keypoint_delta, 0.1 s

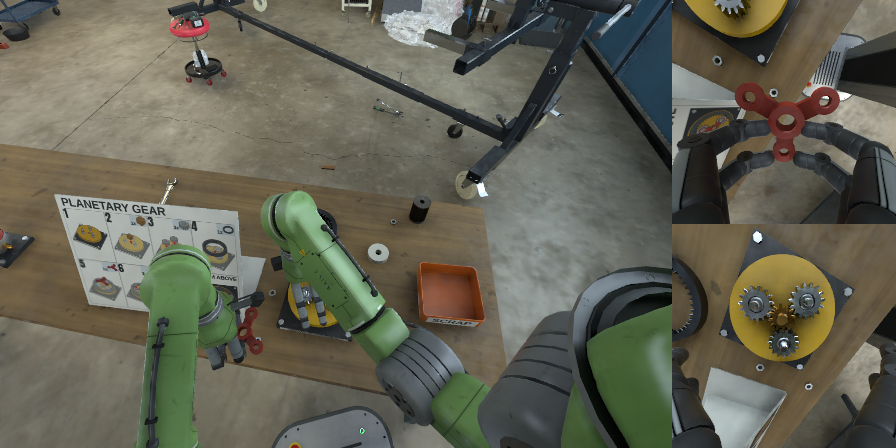R -76 641 310, 0 100 0, 31 0 -95, 126, tips 18 -101 128, 18 102 129, -18 100 130, -18 -102 129. L -209 616 183, 0 100 0, 33 0 -94, 26, tips 18 23 129, 18 -20 129, -18 -17 129, -18 18 129. Base. Head -13 53. Camera 756, 0 80 61, 100 0 0

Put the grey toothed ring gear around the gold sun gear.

R500500500t500500500i500499500m500499501r500501500 L500499500496501514506501486t500493497i498512493m498507496r498491495
